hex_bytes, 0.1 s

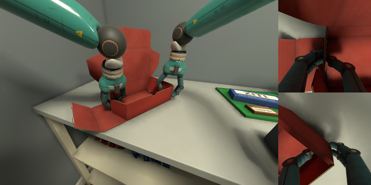R 139 204 391, -7 100 2, 98 8 -18, 37, tips 0 -33 147, 12 21 148, -12 22 148. L -104 220 321, -16 94 30, 87 -1 50, 0, tips 0 6 144, 12 -7 146, -12 -8 146. Base. Head 0 28. Camera 1067, 0 47 88, 100 0 0

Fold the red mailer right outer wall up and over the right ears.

800800800800800800FFF80087F8008007D87E78007E77EF800800800800800800FF8800800800800800800800800800800800800800800
